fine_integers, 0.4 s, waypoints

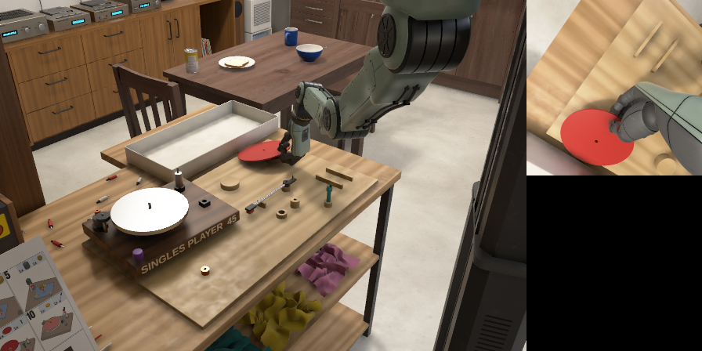R 494 -614 67, 77 -29 -57, -53 20 -82, 0, tips 20 58 145, 30 76 149, 8 77 148, -13 48 74. Base. Camera 56 831 869, 28 -81 -52, -94 -33 0
49436,-61374,6661,-13593,19657,-10299,0,2040,5850,14471,3043,7613,14879,815,7701,14773,-1340,4832,7433,0,0,0

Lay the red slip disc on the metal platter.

49171,-61254,7928,-12368,17844,-12138,0,2216,7078,13873,2949,6725,14615,801,7016,14591,-1339,4932,7038,-3,1,-3
